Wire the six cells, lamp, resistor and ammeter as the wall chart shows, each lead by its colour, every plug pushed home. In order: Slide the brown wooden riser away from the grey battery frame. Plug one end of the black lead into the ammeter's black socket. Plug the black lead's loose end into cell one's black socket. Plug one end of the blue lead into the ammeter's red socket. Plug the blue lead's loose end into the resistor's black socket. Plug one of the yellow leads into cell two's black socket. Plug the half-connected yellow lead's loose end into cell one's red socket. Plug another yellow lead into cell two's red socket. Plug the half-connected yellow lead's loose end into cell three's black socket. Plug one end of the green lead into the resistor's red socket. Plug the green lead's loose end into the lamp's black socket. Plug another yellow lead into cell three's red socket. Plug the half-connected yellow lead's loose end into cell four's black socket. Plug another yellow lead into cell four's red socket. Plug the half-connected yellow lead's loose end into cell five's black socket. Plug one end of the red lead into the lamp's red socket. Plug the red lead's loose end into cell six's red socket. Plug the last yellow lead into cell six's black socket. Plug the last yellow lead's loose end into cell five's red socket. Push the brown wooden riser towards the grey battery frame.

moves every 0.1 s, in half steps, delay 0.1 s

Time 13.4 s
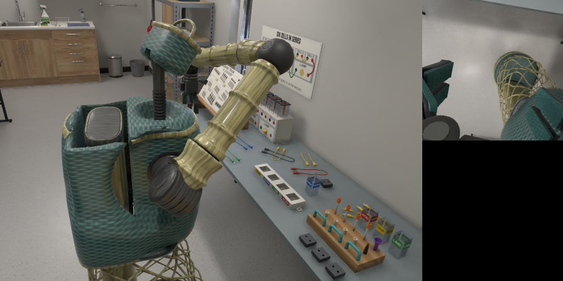C528 R485644600500600500524500403112e557557507

hold
B500500502
B499500508
B498500515
B498500523
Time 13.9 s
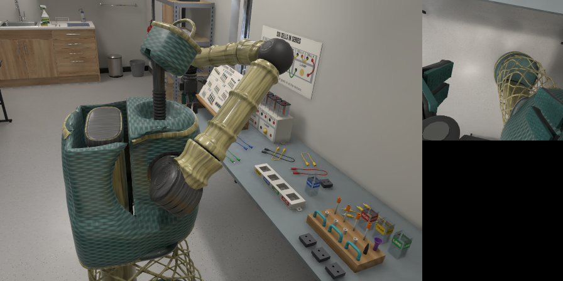C528 R483644601500600500526500403112e556557508

B498500531
R499500501 B497500538
B495500544
B495500551
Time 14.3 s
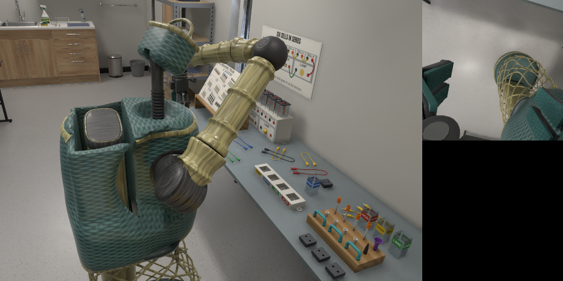C528 R471644603500600500536500407112e554558517

B495500557
R500500500 B494500562
B493500566
B493500571
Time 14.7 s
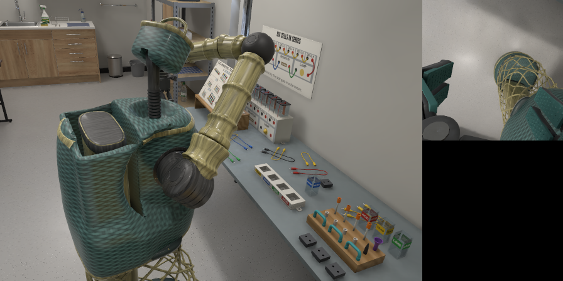C528 R448644604500600500552500414112e546557533

B493500575
B493499577
R500500500 B493499579
B492499580
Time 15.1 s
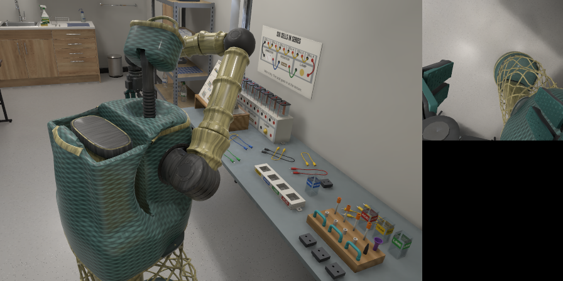C528 R420644599500600500570500429112e532557552

B492499581
B492499582
B492499581
B492499579
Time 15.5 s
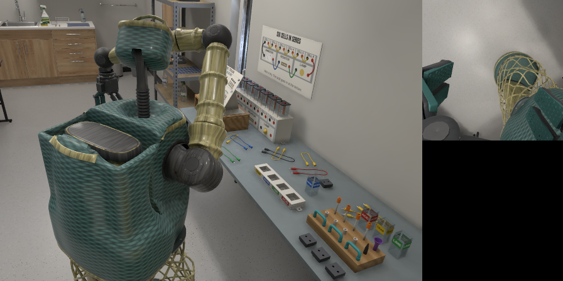C528 R392644586500600500586500449112e511557569

B493499577
B493499574
B493499570
B494499566
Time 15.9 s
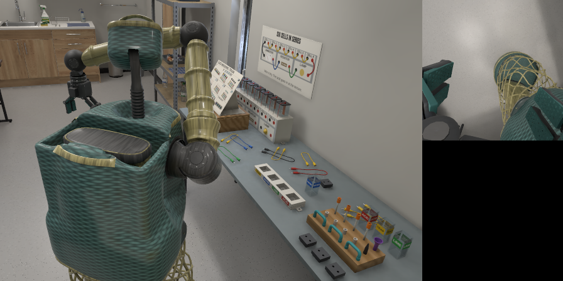C528 R369644568501600500596500470112e489557580

B494499562
B495499557
B496500551
R501500501 B496500544
